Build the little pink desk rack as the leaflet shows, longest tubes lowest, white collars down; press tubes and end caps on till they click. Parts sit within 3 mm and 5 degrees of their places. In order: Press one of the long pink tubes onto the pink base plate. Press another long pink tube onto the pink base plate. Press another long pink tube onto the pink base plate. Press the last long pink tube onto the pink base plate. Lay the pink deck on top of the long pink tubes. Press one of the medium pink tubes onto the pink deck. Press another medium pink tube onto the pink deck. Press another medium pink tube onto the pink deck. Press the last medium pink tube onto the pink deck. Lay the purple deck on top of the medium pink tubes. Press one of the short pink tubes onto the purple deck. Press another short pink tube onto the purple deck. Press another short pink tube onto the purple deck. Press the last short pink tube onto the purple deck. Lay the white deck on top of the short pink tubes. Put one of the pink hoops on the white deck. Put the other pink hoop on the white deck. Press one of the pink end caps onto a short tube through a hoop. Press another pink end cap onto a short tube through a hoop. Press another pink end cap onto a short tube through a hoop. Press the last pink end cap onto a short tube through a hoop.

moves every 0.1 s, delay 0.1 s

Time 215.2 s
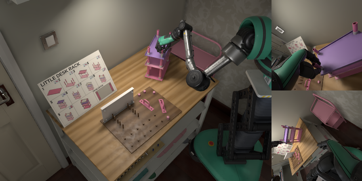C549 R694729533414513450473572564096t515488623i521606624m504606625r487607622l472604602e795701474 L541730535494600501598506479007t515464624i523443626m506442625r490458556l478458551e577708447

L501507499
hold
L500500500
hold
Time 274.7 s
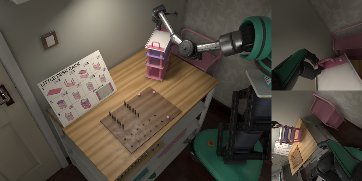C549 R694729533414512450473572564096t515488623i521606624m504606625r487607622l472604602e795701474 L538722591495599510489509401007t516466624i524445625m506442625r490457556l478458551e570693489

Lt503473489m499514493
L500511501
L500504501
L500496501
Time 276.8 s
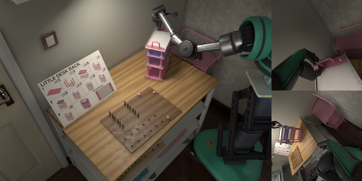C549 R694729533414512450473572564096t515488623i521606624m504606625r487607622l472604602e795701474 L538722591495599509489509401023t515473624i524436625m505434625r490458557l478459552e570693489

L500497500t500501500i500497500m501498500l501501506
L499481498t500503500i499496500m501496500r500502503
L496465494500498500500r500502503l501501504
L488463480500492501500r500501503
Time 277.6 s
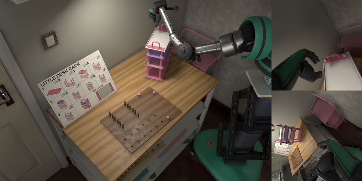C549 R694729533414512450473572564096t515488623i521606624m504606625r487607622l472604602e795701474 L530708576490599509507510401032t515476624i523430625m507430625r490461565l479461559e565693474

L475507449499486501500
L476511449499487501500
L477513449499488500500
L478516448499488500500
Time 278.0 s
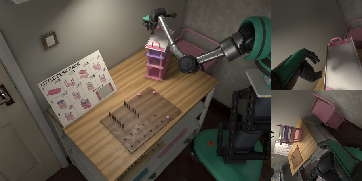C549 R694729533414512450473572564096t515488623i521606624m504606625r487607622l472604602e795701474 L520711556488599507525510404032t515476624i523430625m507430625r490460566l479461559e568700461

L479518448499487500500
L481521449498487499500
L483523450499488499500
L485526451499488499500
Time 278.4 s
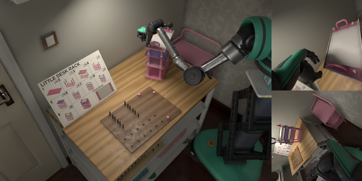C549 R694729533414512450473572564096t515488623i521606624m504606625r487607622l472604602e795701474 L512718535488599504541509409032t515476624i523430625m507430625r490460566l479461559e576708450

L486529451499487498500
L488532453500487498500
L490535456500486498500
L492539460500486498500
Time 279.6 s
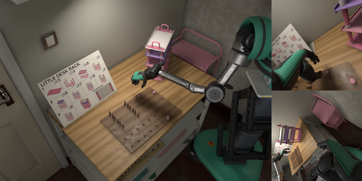C549 R694729533414513450473572564096t515488623i521606624m504606625r487607622l472604602e795701474 L504771496496600503580506441032t515476624i523430625m507430625r490460566l479461559e600722441

L500519500
L500507501
L501503500
L500501500
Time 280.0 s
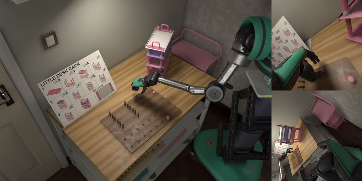C549 R694729533414513450473572564096t515488623i521606624m504606625r487607622l472604602e795701474 L504779495495600503580506441032t515476624i523430625m507430625r490460566l479461559e601722442

hold
hold
L500500500
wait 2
L501507500
L501515500t500495500i500502500m500502500r500500499
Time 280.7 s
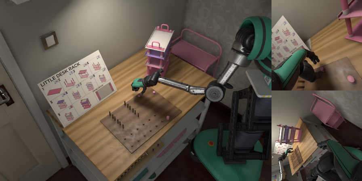C549 R694729533414512450473572564096t515488623i521606624m504606625r487607622l472604602e795701474 L504779495495600503580506441032t515476624i523430625m507430625r490460566l479461559e601722442

L501520500t500498500i500501500r501500500
L500520500t500497500r501500500
L500513500t501493498i500504499m500504499r500500499l500500499
L500505500t500499500i501500500m500501500r499500500l500500501
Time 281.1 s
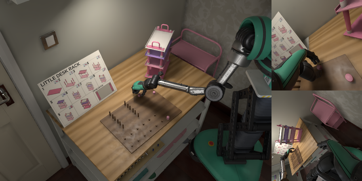C549 R694729533414513450473572564096t515488623i521606624m504606625r487607622l472604602e795701474 L505787495495600503580506441027t515473624i523431625m507432625r491460566l479461559e600722444

Lt500495499i500502500m500502499r499500499l500500499
Lt499502501i500500501m500501501r500500501l500500501
Lt500498501i500504501m500504501
Lt500498501i500504500
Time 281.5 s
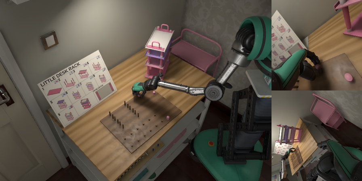C549 R694729533414512450473572564096t515488623i521606624m504606625r487607622l472604602e795701474 L505787495495600503580506441021t515470624i524433626m507434625r490460566l478461559e600722444

Lt500496500i500506500m500505500
Lt500495500i500506500m500506500
Lt500495500i500505500m500506500
Lt500501500i500506500m500501500
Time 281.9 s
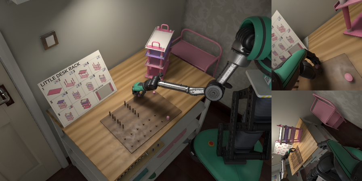C549 R694729533414512450473572564096t515488623i521606624m504606625r487607622l472604602e795701474 L505787495495600503580506441012t515467625i524440626m507440626r490460566l478461560e600722444

Li500507500
Lt500494498i499503499m499505498
Lt501487496i499503498m499507497r500500498l501500498
L500497500t501487497i499501498m500506498r500500497
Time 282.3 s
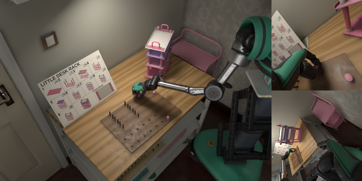C549 R694729533414512450473572564096t515488623i521606624m504606625r487607622l472604602e795701474 L505787495495600503580506441010t515467624i524443626m506441626r490460566l479461559e600722444

L500480500t501487497i499503499l501499497
L501460501i499504499m500506498r500500497l501500497
L503447502m499507497r500500497
L506444504t501487496i499506498m499509496r500500497l500500498
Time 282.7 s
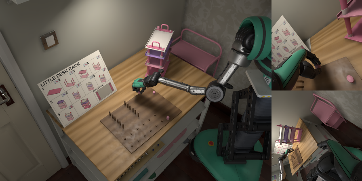C549 R694729533414513450473572564096t515488623i521606624m504606625r487607622l472604602e795701474 L505774496495600503580506441009t515466625i524442626m506440626r490460562l479461556e601722441

L509443507500501501500t501486495r500500497l500500498
L511444510500502502500t501485495i499507497m500509496l500500498
L515446514500504503500r500499497l500499498
L519447516501506504500t500486495i499505498m500510496l500499498
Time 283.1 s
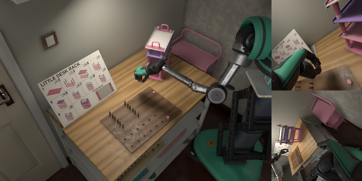C549 R694729533414513450473572564096t515488623i521606624m504606625r487607622l472604602e795701474 L509751500492600504578509439008t516465624i524444625m506440626r491460559l479460553e601721437

L523450519501507505500
L526453522501507505500r499499498l500499498
L528456526501507505500
L530458528501508504500
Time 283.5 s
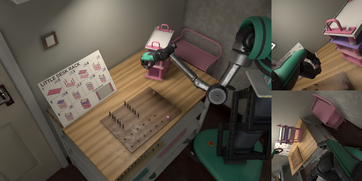C549 R694729533414512450473572564096t515488623i521606624m504606625r487607622l472604602e795701474 L519732508484599506571516432008t516465624i524443625m507440626r490459556l478459551e601720436

L531462531501508504500r500498499l500499500
L532465533502508504500
L533468535502509503500t499488496i499504499m499509496
L533469536502510502500t500487496m499510496
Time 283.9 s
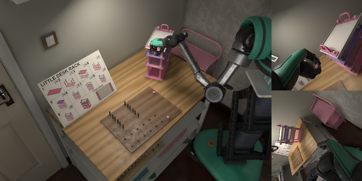C549 R694729533414512450473572564096t515488623i521606624m504606625r487607622l472604602e795701474 L532717522479597510562521424008t516465624i524443625m506440626r490457556l478458551e598720440

L532472538501510502500t499490497i499503499m499508496
L531475540501510502500
L530478543501511501500
L529480545501512499500t499488496m500508496
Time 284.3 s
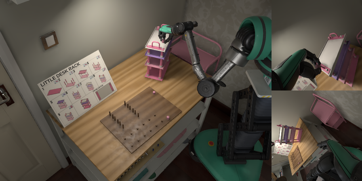C549 R694729533414513450473572564096t515488623i521606624m504606625r487607622l472604602e795701474 L545706538478597514550524417009t516465624i524443625m506441626r490457556l478458551e589718449

L526483547500514499500t499490497m500508497
L524486549499515498500t499488497
L520490552498516497500t499487496i499504499m500509496
L517494553498517496500t500485495i499505498m500510495
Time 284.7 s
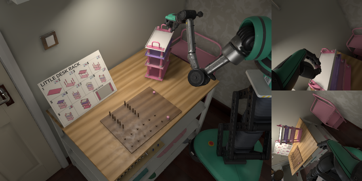C549 R694729533414513450473572564096t515488623i521606624m504606625r487607622l472604602e795701474 L555700558484597516533521408008t515465625i524443625m506440626r490457556l478458551e579712463

L513500551497518496500
L509505547496519495500
L504511540495519495500i499504499
L500516533495518495500e498487528
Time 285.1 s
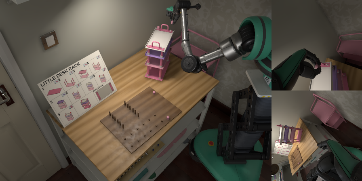C549 R694729533414513450473572564096t515488623i521606624m504606625r487607622l472604602e795701474 L559702577493599512509512401008t515465624i524444625m506440626r490457556l478458551e573703477

L499524523495517495500
L499528514495515496500
L500525506497510498500
L500517502
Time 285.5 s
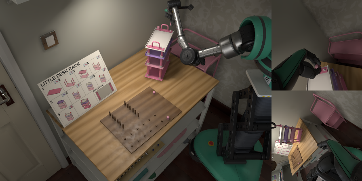C549 R694729533414513450473572564096t515488623i521606624m504606625r487607622l472604602e795701474 L559712584500600505489505401008t515465624i524444625m506440626r490457556l478458551e573700484

L500510500t499488496i499503498m500510496
L500505500t499490497i499502499m500509497
hold
L500501500
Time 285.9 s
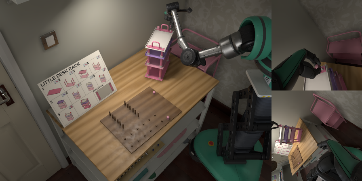C549 R694729533414512450473572564096t515488623i521606624m504606625r487607622l472604602e795701474 L559715584500600506489506401009t515465625i524443625m507440626r490457556l478458551e574702483

Lm499509496
hold
hold
L501503499501500501500
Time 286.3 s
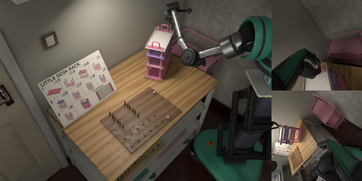C549 R694729533414512450473572564096t515488623i521606624m504606625r487607622l472604602e795701474 L559715584500600506489506401009t515465625i524443625m506440626r490457556l478458551e574702483

L501506499501500502500
L500508499501500503500
L500507499501500503500
L500506499
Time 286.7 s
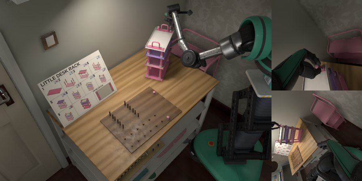C549 R694729533414512450473572564096t515488623i521606624m504606625r487607622l472604602e795701474 L559718583497600507489507401009t515465625i524443625m506440626r490457556l478458551e575703481

L500506500
L500506500
L500507500
L500505500
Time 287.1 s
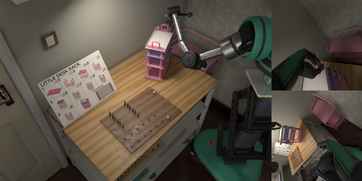C549 R694729533414512450473572564096t515488623i521606624m504606625r487607622l472604602e795701474 L559720583496600507489507401009t515465625i524443625m506440626r490457556l478458551e575704480

hold
hold
hold
L500504500t499484494i499505498m500511494
L500508500t500480493i498507498m499513494
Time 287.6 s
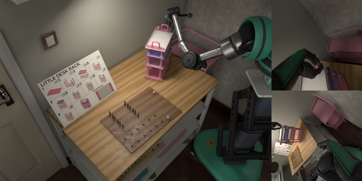C549 R694729533414512450473572564096t515488623i521606624m504606625r487607622l472604602e795701474 L559721583496600507489507401009t515465625i524443625m506440626r490457556l478458551e575704480

L500511500
L500513499t500477491i498507497m499515493
Lt501475490i498508497m500516492
L499510500t502473488i498509496m500518491
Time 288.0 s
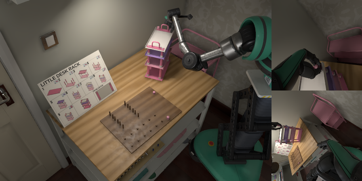C549 R695729533414512450473572564096t515488623i521606624m504606625r487607622l472604602e795701474 L559722583496600509489508401007t515464624i523445624m506440625r490457556l478458551e576705479

L499503501
L499496501
L499495501m498517492
L500495500t500476490i499507497m498516492
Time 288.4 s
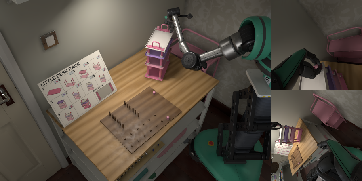C549 R694729533414512450473573564096t515488623i521606624m504606625r487607622l472604602e795701474 L558722583496600507489507401007t516464624i523445624m508440626r490457556l478458551e575704480

Lt499481493i499505499m498514494
Lm498514493
hold
Li499505498m499515493
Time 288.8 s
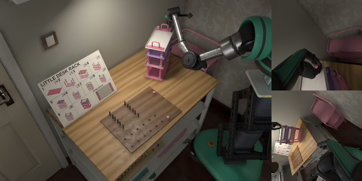C549 R694729533414513450473572564096t515488623i521606624m504606625r487607622l472604602e795701474 L559721583496600507489507401007t515464624i523445625m505440626r490457556l478458551e575704480

Lt500485495i499504498m500511495
Lt500495499i500501500m500504499
Lt500501500i500499500m500499500
Li500498500m500498500
Lt500501500i500498500m500498500
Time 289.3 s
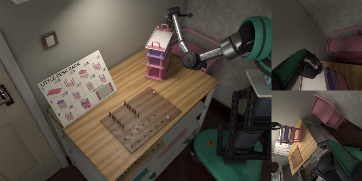C549 R694729533414513450473572564096t515488623i521606624m504606625r487607622l472604602e795701474 L559721583496600507489507401011t515467625i524443625m505439626r490457556l478458551e575704480

Lt500502499i500497500m500498499
Lt500505499i500493500m500495499r500501501l500501501
Lt500508500i500490500m500494500r500501502l500500503
Lt500505500i500493500m501496500r500502506l500501504
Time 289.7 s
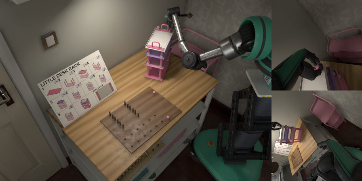C549 R694729533414513450473572564096t515488623i521606624m504606625r487607622l472604602e795701474 L559721583496600507489507401021t515471624i523436625m505434625r490458557l478459552e575704480

Lm501499500r500501504l501502506
L500500500r500503504
L499501502499500498500r500502503l500501502
L498502503499500496500r500501503l500500502
